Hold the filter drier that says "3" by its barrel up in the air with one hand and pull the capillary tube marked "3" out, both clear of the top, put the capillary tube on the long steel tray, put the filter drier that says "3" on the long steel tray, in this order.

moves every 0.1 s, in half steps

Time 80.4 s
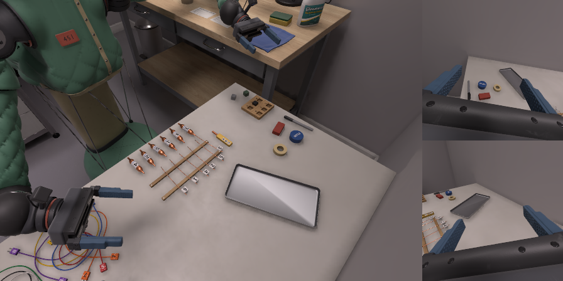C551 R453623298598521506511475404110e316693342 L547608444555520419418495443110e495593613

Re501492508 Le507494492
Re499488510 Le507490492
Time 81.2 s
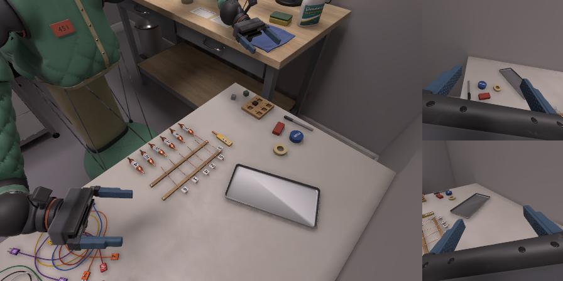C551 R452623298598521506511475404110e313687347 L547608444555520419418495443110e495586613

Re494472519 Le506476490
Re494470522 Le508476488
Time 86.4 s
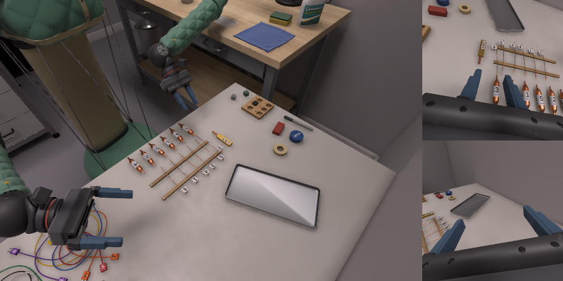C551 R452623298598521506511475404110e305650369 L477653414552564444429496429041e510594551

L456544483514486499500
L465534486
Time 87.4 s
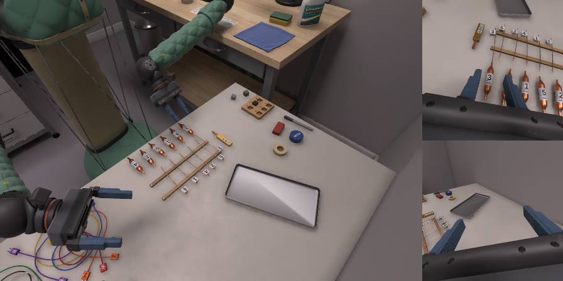C551 R452623298598521506511475404110e304650369 L469662410555567451434500425041e507602540

hold
hold
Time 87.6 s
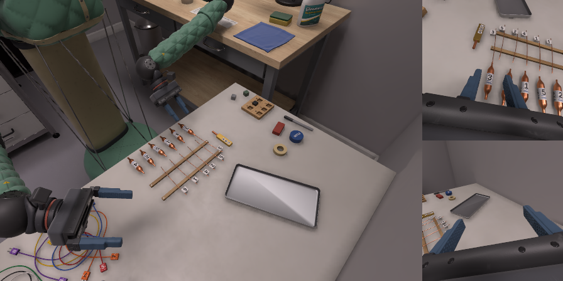C551 R452623298598521506511475404110e304650369 L469661411555567451434500425041e507602540

hold
L505518497
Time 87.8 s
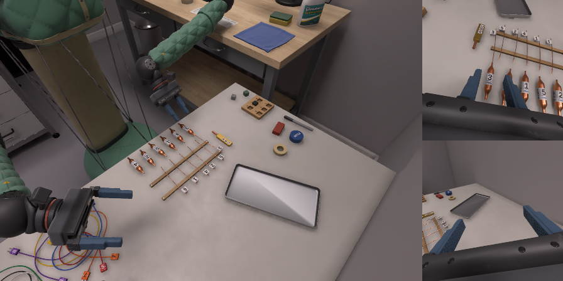C551 R452623298598521506511475404110e304650369 L469661411555567451434500425041e507602540

L512538492
L515554489
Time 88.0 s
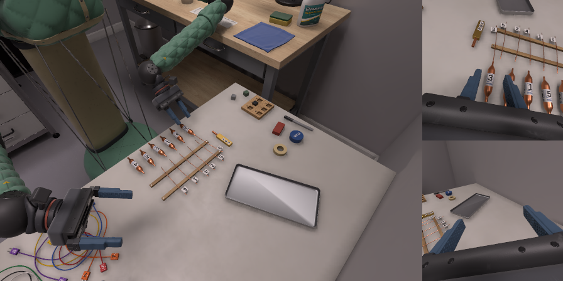C551 R452623298598521506511475404110e304650369 L471667409556567451434500425041e507603540

L513554491
L510548495
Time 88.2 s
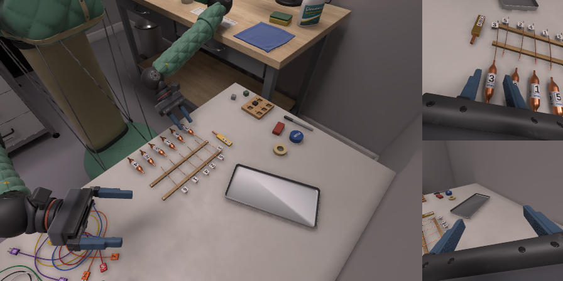C551 R452623298598521506511475404110e304650369 L472673408556567451434500425041e505605539

L504534498
L501518498
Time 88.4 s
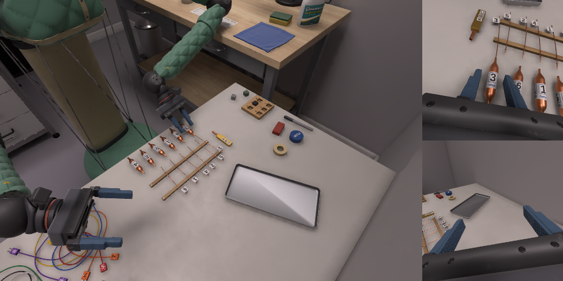C551 R452623298598521506511475404110e304650369 L472676408556567451434500425041e505606539

L500508500
hold
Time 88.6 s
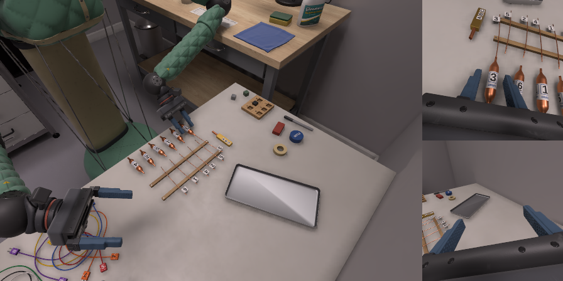C551 R452623298598521506511475404110e304650369 L472677408556567451434500425041e504607539

hold
L499498502499500502460
hold
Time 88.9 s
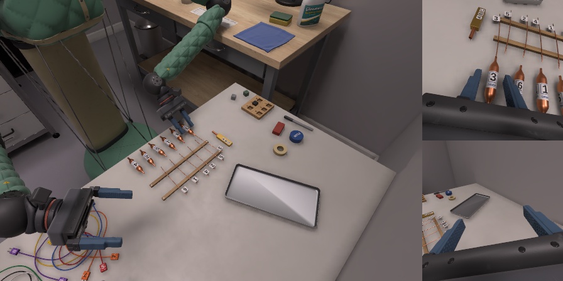C551 R452623298598521506511475404110e304650369 L472677408555568451434500425041e504607539

hold
hold
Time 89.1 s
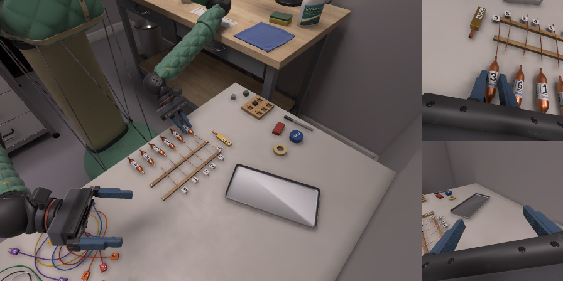C551 R452623298598521506511475404110e304650369 L472677408555568451434500425018e504607539

hold
hold
R499496504 L502494501
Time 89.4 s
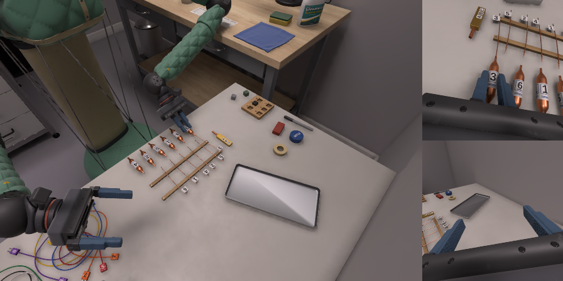C551 R452623298598521506511475404110e304650369 L472677408555568451434500425018e504607539

R504496514497496500500 L502478501
R511498528494490500500 L499460502498502499500
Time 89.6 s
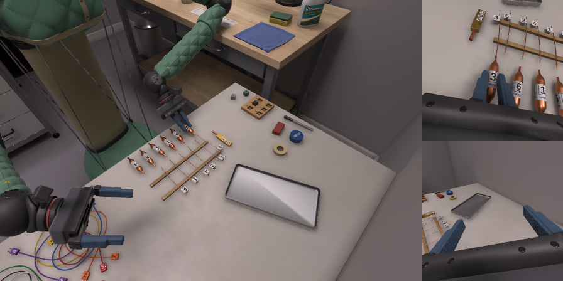C551 R453623299597521507513474404110e304650369 L473674408555568451434500425018e505606539

R514498539493484502500 L498446499500508497500
R516498548490480502460 L501440496500516497500e529458504
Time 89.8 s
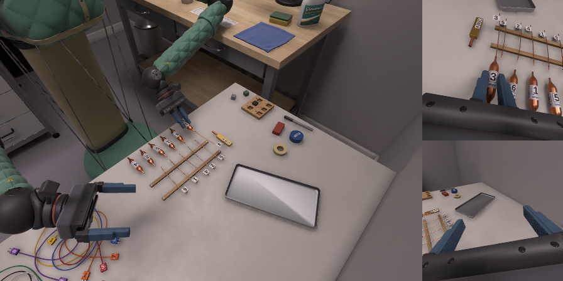C551 R455623303597522513519471406110e304649368 L472669407554567449431500428018e506604540

R518500553488478505460 L504440490501526496500
R520502557488474505460 L505444485501534496500
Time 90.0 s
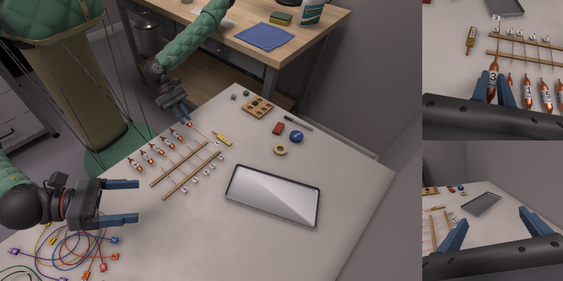C551 R456623308595524518525468409095e305649366 L473664406551566445426501433018e509599540

R518502555486472504460e519490474 L506450481501538496500
R517502554486472504460e521490476 L508454478501538496500
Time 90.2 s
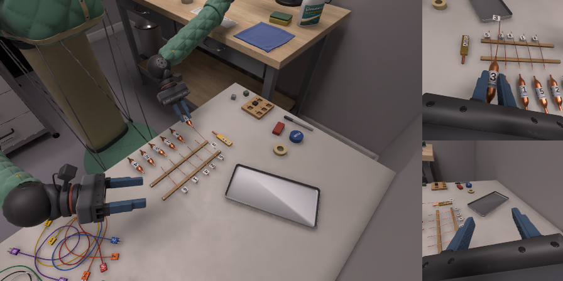C551 R459624315592527528536463414070e305647364 L474658404543566438416503446018e513593542

R517502554486472504460e522488471 L508460475501538496500
R515502553486472504466e522486469 L509466474501538496500
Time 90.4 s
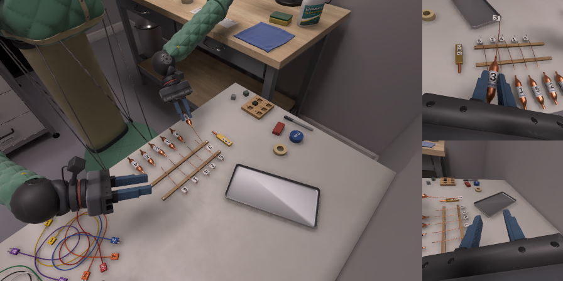C551 R461625320589530535545460420030e307646361 L475655401535566433409505458018e516587542

R514504551486472504500e525486471 L512470471501538496500
R514504551488472505500e528486471 L513474469501538496500
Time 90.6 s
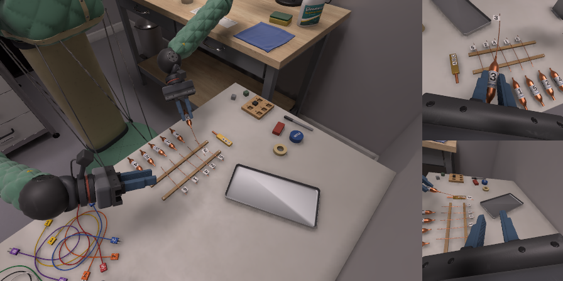C551 R462625325584533542553457427028e308645358 L476652398527565429405507471018e519581542

R512506550488472505500e528486471 L515476468501538496500
R512506550486472504500e530486471 L513480466503538497500
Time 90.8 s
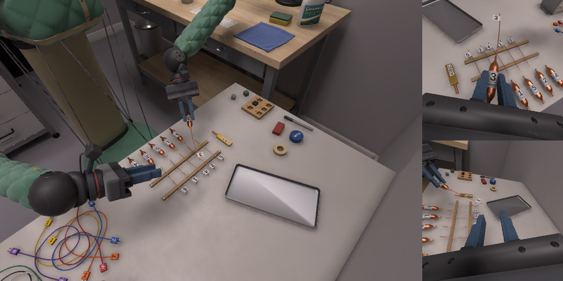C551 R464626330579537549561455435028e310644356 L478650394518565426402509484018e521575541

R511508549485472505500e532486472 L516480466503538497500
R511508549485474505500 L516482466501538496500
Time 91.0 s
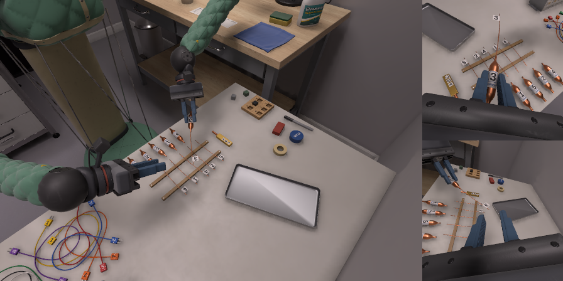C551 R465628335573541554568452444028e313642353 L479648391509566425401510497018e524568538

R512510550486474504500 L517482465501536496500
R512510550488474505500 L516482466501534496500
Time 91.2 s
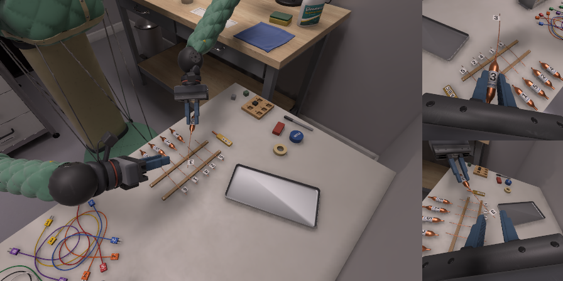C551 R466629339569544557572451451028e315641351 L481647388502566425401511507018e526561535

R511512549489474504500 L513484469501530496500
R509512545489478504500 L515486473501526496500
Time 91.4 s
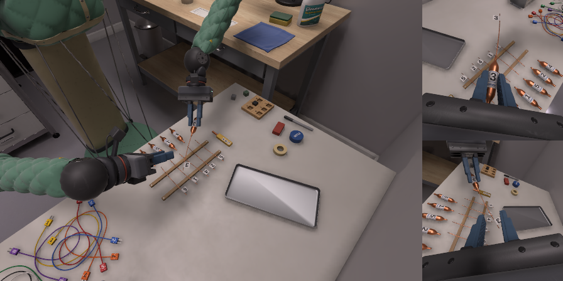C551 R468631345562548563578450462028e318640349 L483646383493566425403513520018e529553530

R507512541490482502500 L511488478501520498500
R507508535492484503500 L510488482501514498500
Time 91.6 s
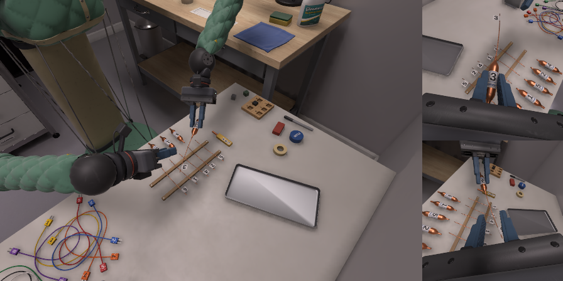C551 R469632348558550564580450467028e320639348 L484645382489566426404514526018e530546525

R505508531493486502500e533500499
R505506525496490502500 L500494497
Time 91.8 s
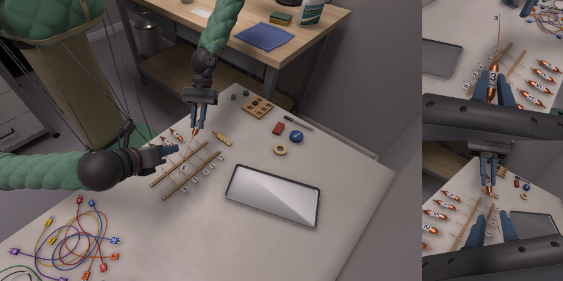C551 R470633352554553566582450473028e322639347 L485644380488567426405514529018e530542522

R501502517
R500498506
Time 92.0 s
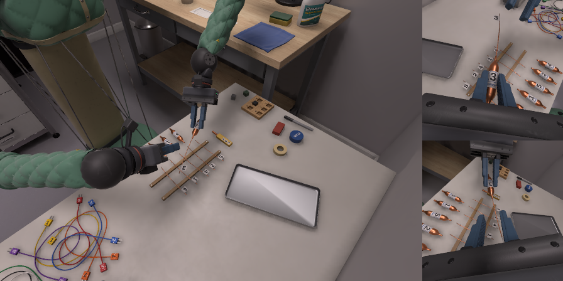C551 R470634353553553566583450474028e323639348 L485644380488567426405514528018e530542522

R499498502
hold
hold
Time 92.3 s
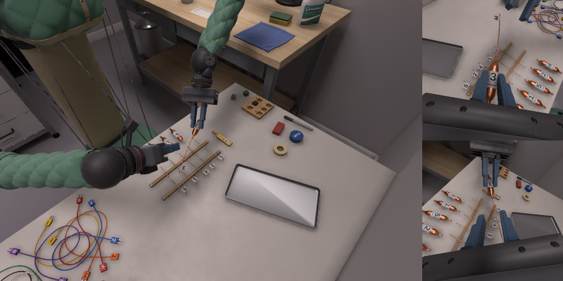C551 R470634353553553566583450474028e323639348 L485644380488567426405514528018e530542522

hold
R499496502 L496498502
R497494503 L496498502500502500500
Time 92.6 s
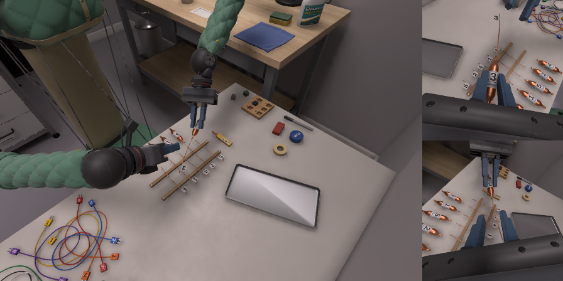C551 R470634353553553566583450474028e323639348 L485644380488567426405514528018e530542522

hold
R497496500
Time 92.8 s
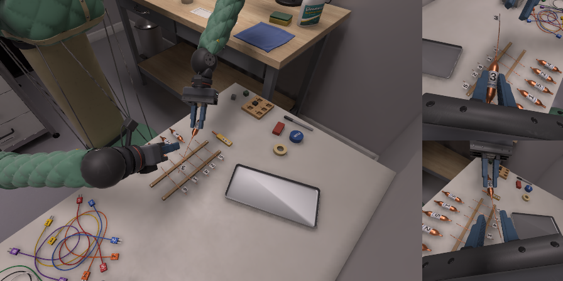C551 R470633353553553566583450474028e323639348 L485644380487567427405514529018e530542522

L497498500
hold
R503500503499498504500
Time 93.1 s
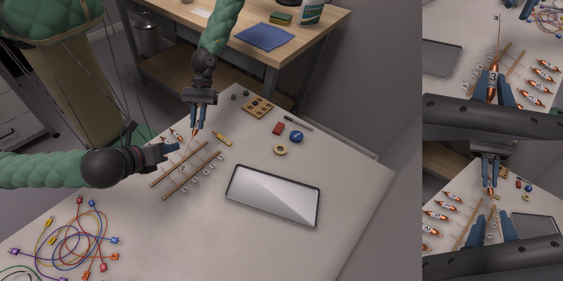C551 R470633353553553566583450474028e323639348 L485644380487567427405514529018e530542521

R510504506501496511500
R519508509504496520500
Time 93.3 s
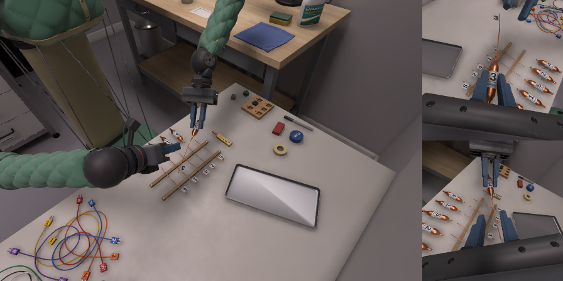C551 R471634354550555567585453475028e325638346 L485644380487567427405514529018e530542521

R521514510506496524500
R521514510506496526500
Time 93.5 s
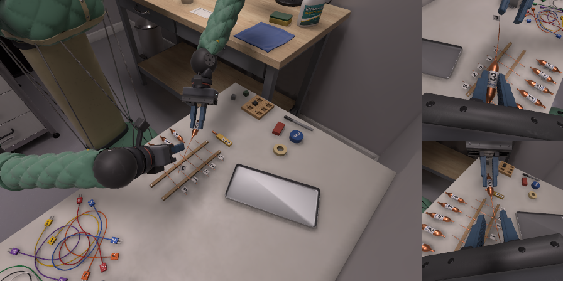C551 R473636354544557569589461475028e330637345 L485644380487567427405514529018e530542521

R516514512505496528500
R513514509505496528500
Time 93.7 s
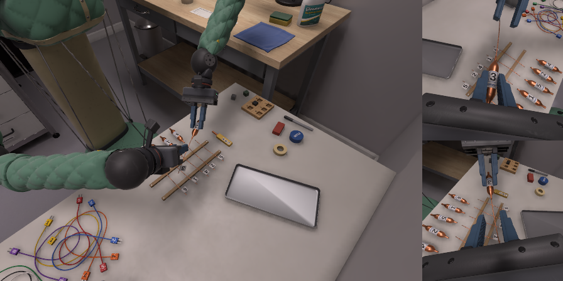C551 R475638356537560571593471476028e335635343 L485644380487567427405514529018e530542521

R512516508506498524500
R509518508504498520500
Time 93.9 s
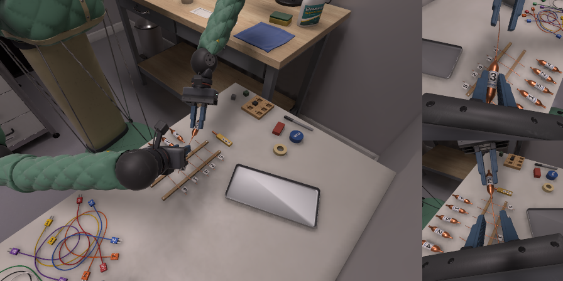C551 R477639356531561573595480476028e339634342 L485644380487567427405514529018e530542521

R505520507501498511500
R502516504500498506500
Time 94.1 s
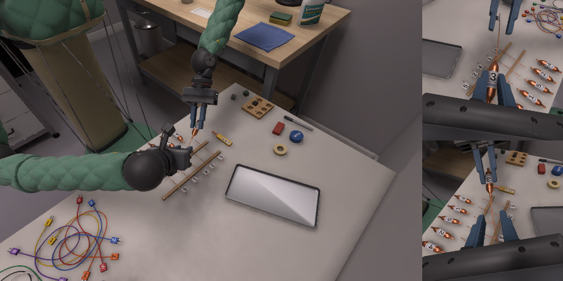C551 R478642357528562573596485477028e341633342 L485644380487567427405514529018e530542522

R500510503
hold
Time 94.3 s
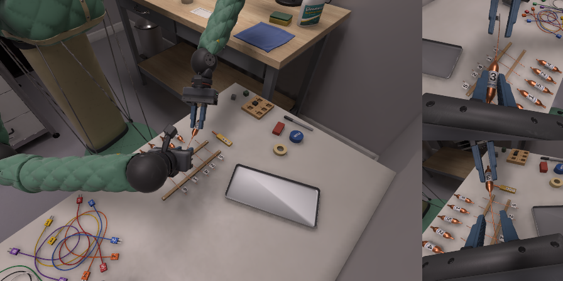C551 R478643357527562574596486477028e341634342 L485644380487567427405514529018e530542522

R499500502
R499498502500500500472e515502507
